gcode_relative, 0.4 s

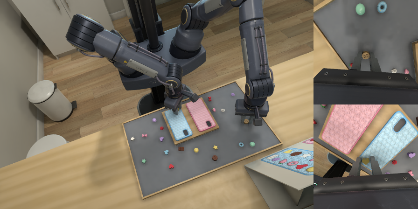R 395 -34 55, 0 0 -100, 68 -73 0, 25. L 545 213 24, 0 0 -100, -48 -88 0, 20. Base. Camera 880 -155 846, -57 5 -82, 31 94 -16

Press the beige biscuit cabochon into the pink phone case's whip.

T1 G91 G1 X4.3 Y0.0 Z23.4 A0.0 B0.1 C-0.3 S24.9
T2 G91 G1 X-3.8 Y-3.4 Z23.7 A0.0 B0.1 C-0.2 S17.4
